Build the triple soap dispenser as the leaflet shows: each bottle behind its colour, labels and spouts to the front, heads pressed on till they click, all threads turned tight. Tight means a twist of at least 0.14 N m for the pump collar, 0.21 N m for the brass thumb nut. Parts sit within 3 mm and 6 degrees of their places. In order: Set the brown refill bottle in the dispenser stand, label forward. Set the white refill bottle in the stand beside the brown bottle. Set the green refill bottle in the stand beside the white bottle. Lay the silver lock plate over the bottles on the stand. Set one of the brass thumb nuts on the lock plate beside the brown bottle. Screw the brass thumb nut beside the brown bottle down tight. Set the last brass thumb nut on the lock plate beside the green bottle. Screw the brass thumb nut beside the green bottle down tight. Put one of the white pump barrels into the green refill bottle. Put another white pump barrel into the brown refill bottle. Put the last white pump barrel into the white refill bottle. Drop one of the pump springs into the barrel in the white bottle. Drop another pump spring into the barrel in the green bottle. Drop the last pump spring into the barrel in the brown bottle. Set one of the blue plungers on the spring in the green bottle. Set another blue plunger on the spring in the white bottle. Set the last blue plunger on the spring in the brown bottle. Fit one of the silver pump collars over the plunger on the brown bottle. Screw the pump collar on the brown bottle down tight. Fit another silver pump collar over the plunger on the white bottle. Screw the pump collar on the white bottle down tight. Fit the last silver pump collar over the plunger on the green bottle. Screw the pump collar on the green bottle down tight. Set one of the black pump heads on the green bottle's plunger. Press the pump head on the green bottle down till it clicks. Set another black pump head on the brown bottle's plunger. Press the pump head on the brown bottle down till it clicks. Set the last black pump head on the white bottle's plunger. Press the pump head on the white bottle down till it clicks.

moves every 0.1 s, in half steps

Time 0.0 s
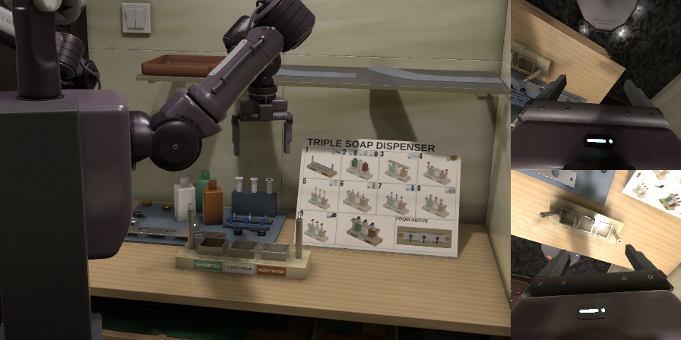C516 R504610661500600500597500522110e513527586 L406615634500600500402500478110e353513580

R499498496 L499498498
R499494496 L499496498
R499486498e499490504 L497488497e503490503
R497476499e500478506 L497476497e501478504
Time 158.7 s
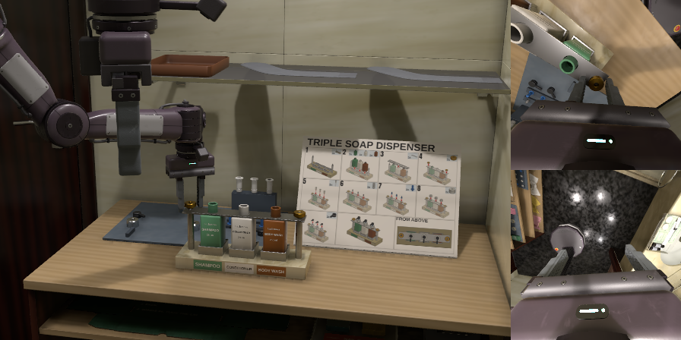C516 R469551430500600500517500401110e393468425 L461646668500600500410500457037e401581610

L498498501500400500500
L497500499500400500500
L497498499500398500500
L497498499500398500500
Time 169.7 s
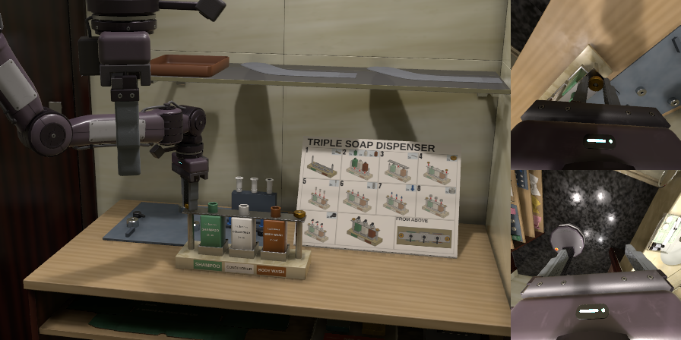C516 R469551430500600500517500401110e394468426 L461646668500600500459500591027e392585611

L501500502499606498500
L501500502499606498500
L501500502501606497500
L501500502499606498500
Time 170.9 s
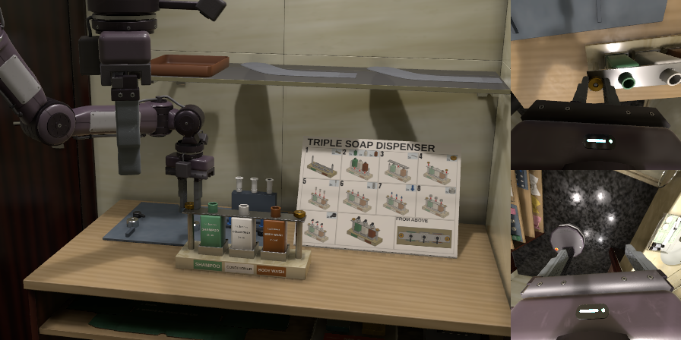C516 R469551431500600500516500401110e394468426 L461646668500600499590500456027e391582620

L499498498499538498500
hold
hold
L499498498500498500510
hold
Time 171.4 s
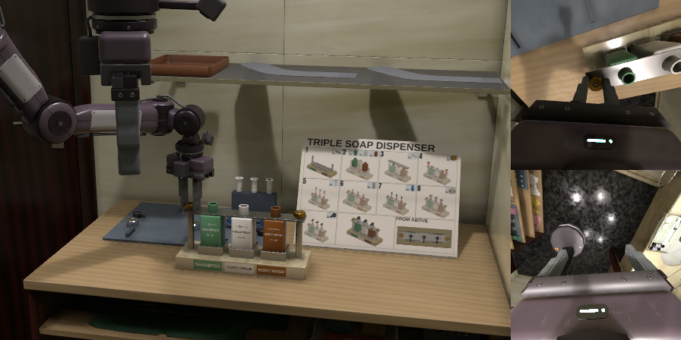C516 R469551431500600500517500401110e393468426 L461646668500600500585500448027e391581622

hold
hold
hold
hold
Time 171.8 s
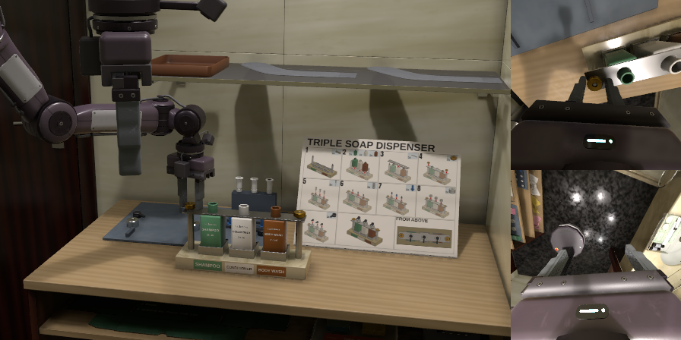C516 R469551430500600500517500401110e393468426 L461646668500600499585500448037e391581621

L496500501500492500500
L496500501500454500500
L496498499500414500500
L497498499502398499500
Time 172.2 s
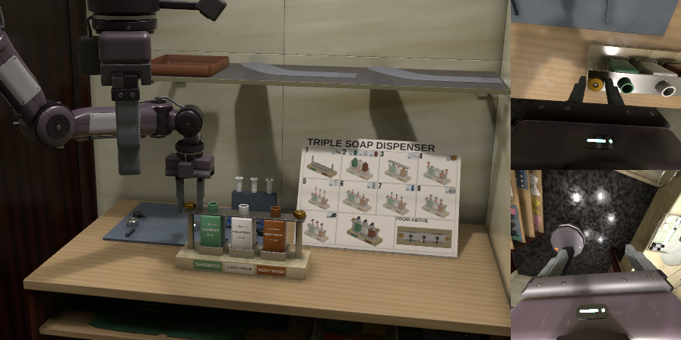C516 R469551431500600500517500401110e393468426 L461646668500600499600500490037e390582619

L499498498502394499500
L497498499500394500500
L498498501500394500500
L498498501500394500500
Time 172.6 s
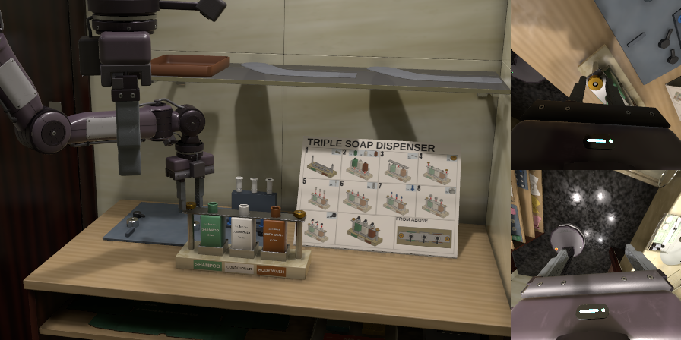C516 R469551430500600500517500401110e393468426 L461646668500600500581500559037e390585614

L498500501500394500500
L498500501502396499500
L496500501500394500500
L496498501500394500500
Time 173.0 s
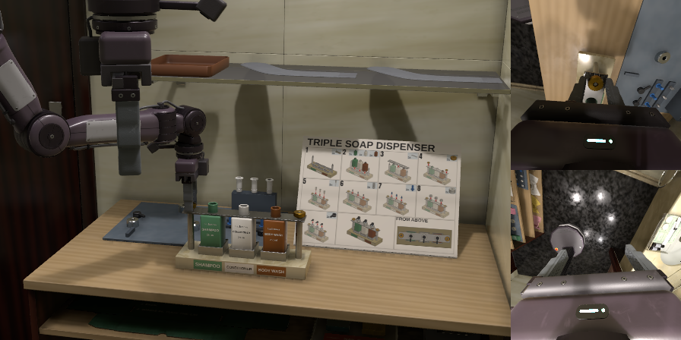C516 R469551430500600500517500401110e393468426 L461646668501600500501500600037e390586611

L498498501501396502500
L498498501500396500500
L498498501500394500500
L497500499500394500500
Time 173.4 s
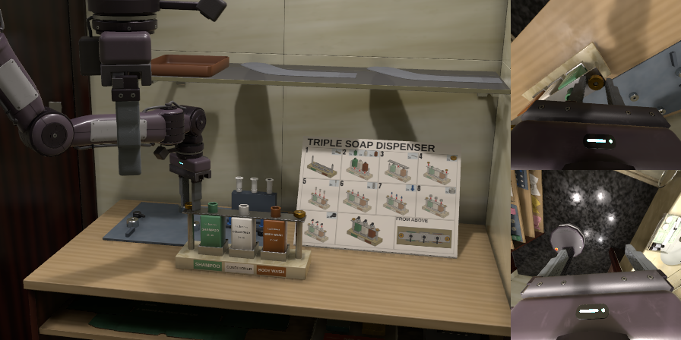C516 R469551430500600500517500401110e393468426 L461646668500600500428500569037e392585610

L497500499500394500500
L498498501500394500500e534482500
L498498501500394500500
L497498499500394500500
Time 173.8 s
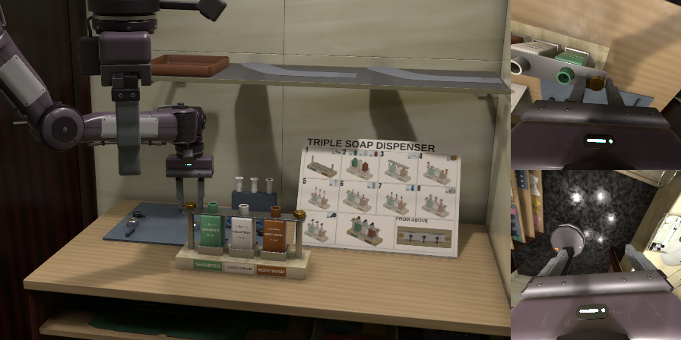C516 R469551430500600500517500401110e393468426 L461647668500600500400500493037e398582610

L496498501501394502500
L496498501501394502500
L498500501500394500500
L497500499500396500500
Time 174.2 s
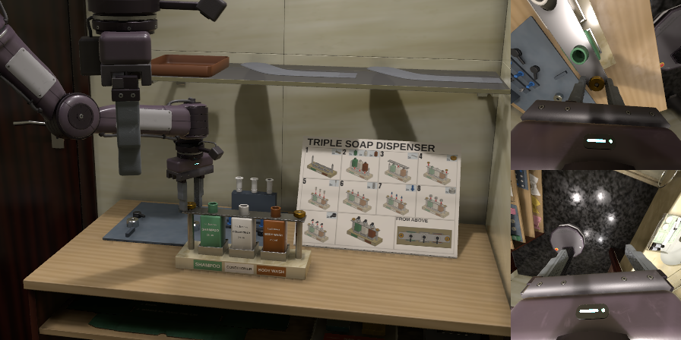C516 R469551430500600500517500401110e393468425 L461647668500600500437500422037e406577609

L497498499500396500500
L497498499500394500500
L497498499500394500500
L496496501500396500500
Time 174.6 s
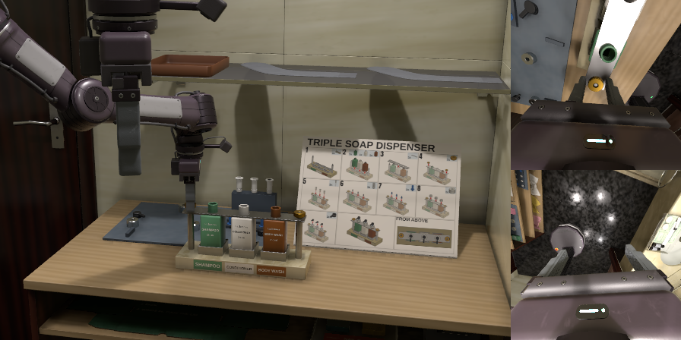C516 R469551430500600500517500401110e393468425 L461646668500600500515500401037e414571608

L498498501500402500500
L498498501500440500500
L496498499500480500500
hold
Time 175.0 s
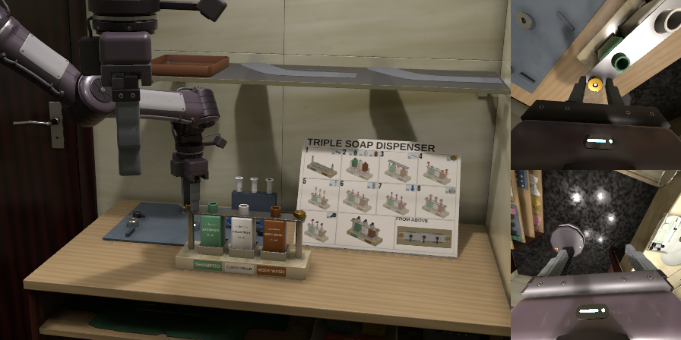C516 R469551430500600500517500401110e393468425 L461646668500600499550499413037e417568608

L498498501500502500487
hold
hold
L496500501
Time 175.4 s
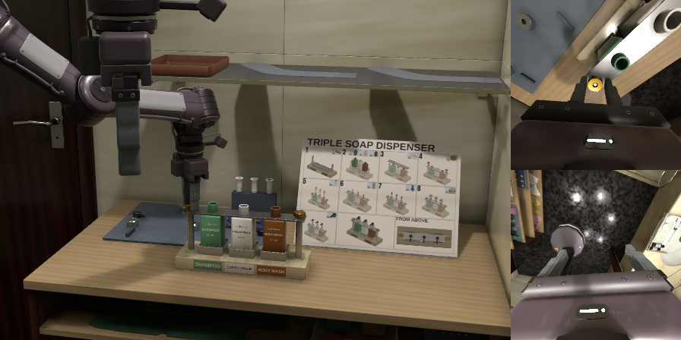C516 R469551430500600500517500401110e393468425 L461646668500600499549500413027e417568608

hold
hold
L497500499500508500500
L497500499500546500500
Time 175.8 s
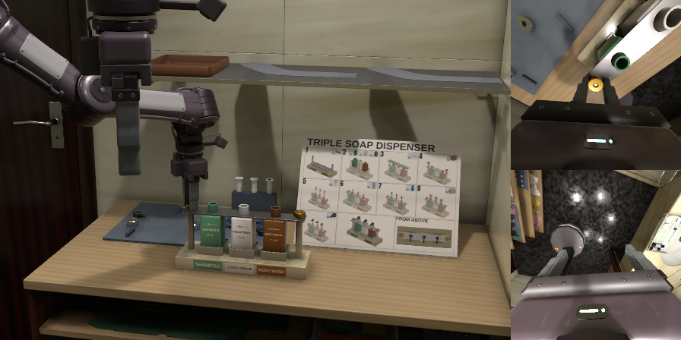C516 R469551430500600500517500401110e393468425 L461646668500600500543500410027e416568608

L497500499500586500500e481518505
L496500499500604500500
L496500501500606500500
L496500501500606500500
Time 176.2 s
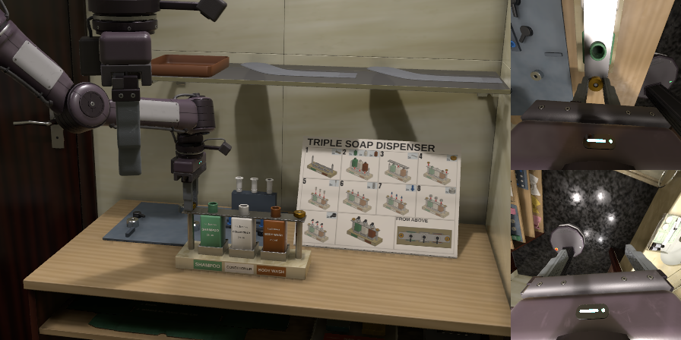C516 R469551430500600500517500401110e393467425 L461646668499600500467500406027e412572608

L496500501500608500500
L497500503500608500500
L497500503500608500500
L497500503500608500500
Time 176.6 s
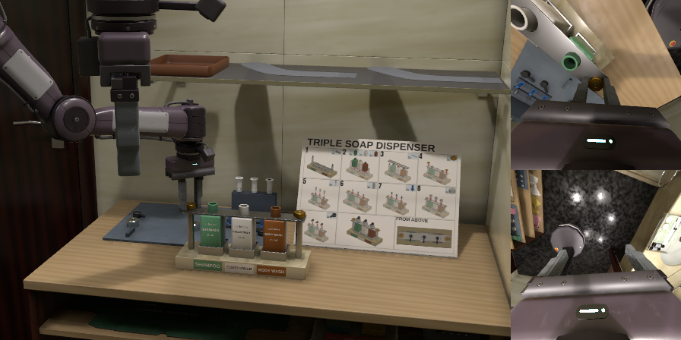C516 R469551430500600500517500401110e393468425 L461646667500600500408500461027e404578609

L499500503500608500500
L499500503500608500500
L499500503500608500500
L499500504500608500500
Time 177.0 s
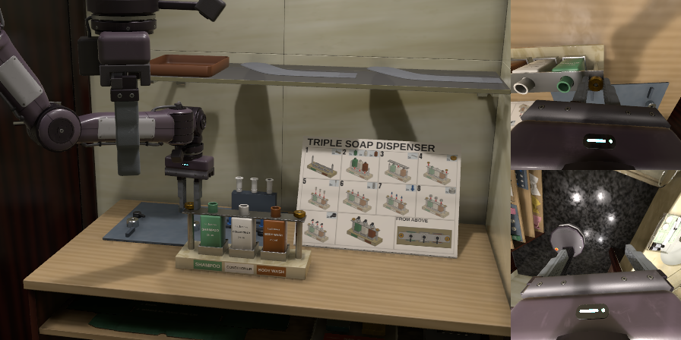C516 R469551430500600500517500401110e394467425 L461646667500600500409500541027e397583610

L499500504500606500500
L499500504500606500500
L501500504502606499500
L501500502501606497500
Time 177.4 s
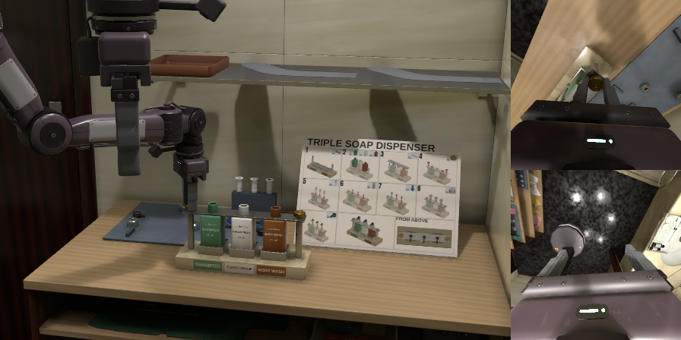C516 R469551430500600500517500401110e394467426 L461647668500600500468500595027e392585611

L501500502499608498500
L501500502500608500500
L501500502500606500500
L503500501499606498500
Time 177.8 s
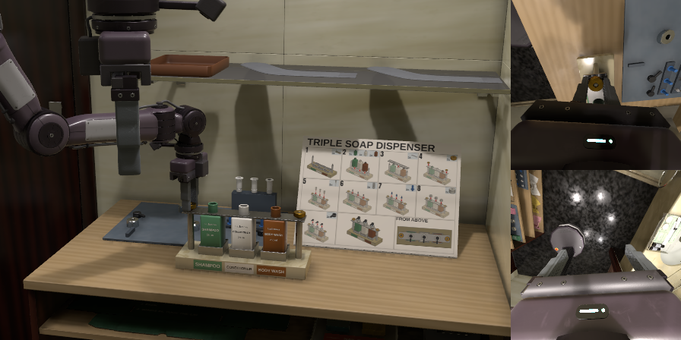C516 R469551430500600500517500401110e394467426 L461647668500600500549500587027e390586612

L502500499499606498500
L502500499499606498500
L502500499499606498500
L500500500499606498500
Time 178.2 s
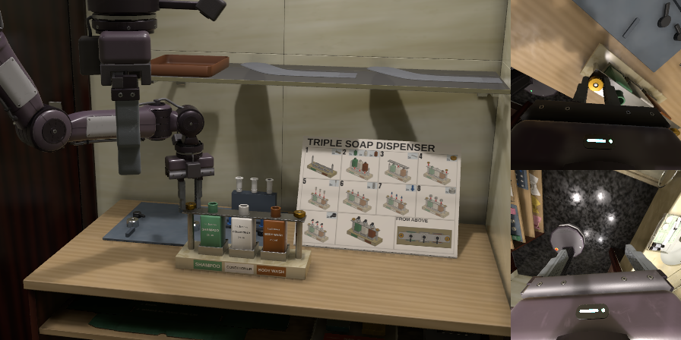C516 R469551431500600500517500401110e394467426 L461647668500600500597500524027e390584615

L500500500499608498500
L499498498499606498500
L499498498500598500500e507486525
L499498498500560500500
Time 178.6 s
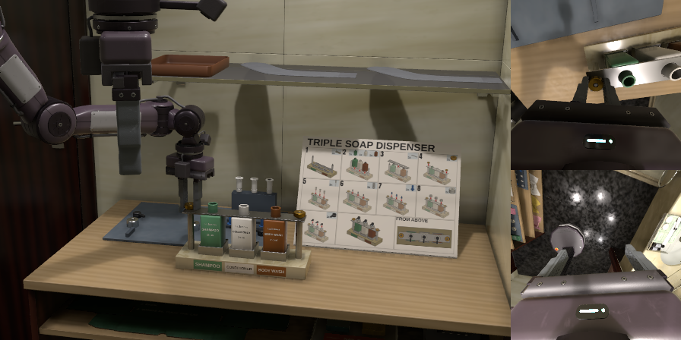C516 R469551431500600500517500401110e394468426 L461647668499600499587500451027e391581621

L499498498499520498500
hold
hold
L497498499500498500510
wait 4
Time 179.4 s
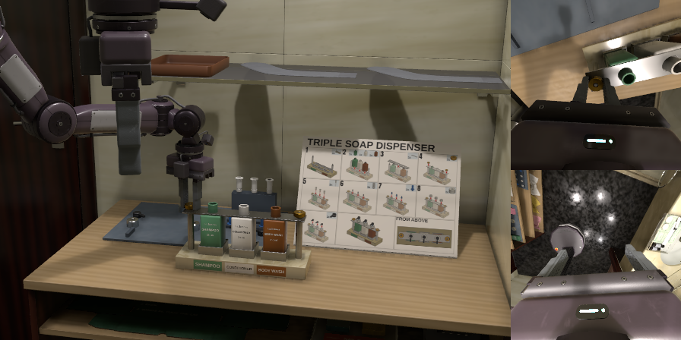C516 R469551431500600500517500401110e393468426 L461647668500600499585500448027e391581622

hold
hold
hold
L498500501500494500500
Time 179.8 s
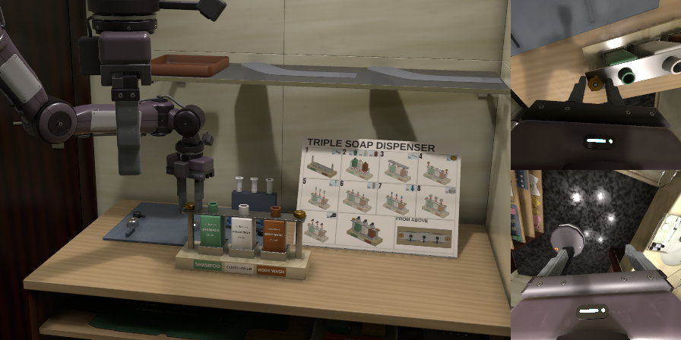C516 R469551430500600500517500401110e393468426 L461647668500600499585500448037e391581621

L498500501500456500500
L498498501500414500500
L497498499502398499500
L499498498502396499500
